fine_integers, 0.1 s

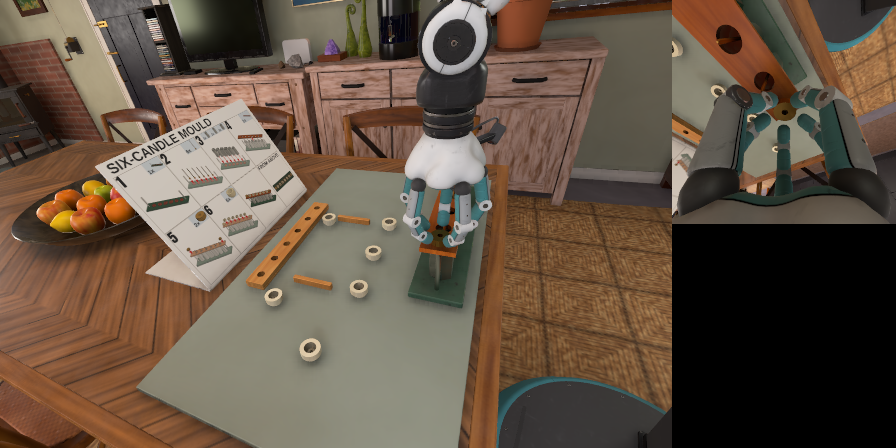R 404 120 154, 0 0 -100, -20 98 0, 36, tips 0 -26 147, 25 -8 146, 15 21 146, -16 21 146, -24 -8 147. Base. Camera 275 525 455, 52 -64 -56, -82 -56 -12
40434,12015,15385,3138,-31250,21,3579,0,-2559,14651,2461,-762,14606,1534,2121,14630,-1554,2073,14632,-2426,-846,14659,0,0,0

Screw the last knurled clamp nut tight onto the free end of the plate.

40477,12016,15344,9954,-29779,34,3599,0,-2569,14651,2486,-762,14611,1469,2044,14626,-1556,2087,14628,-2464,-882,14672,-16,-17,0
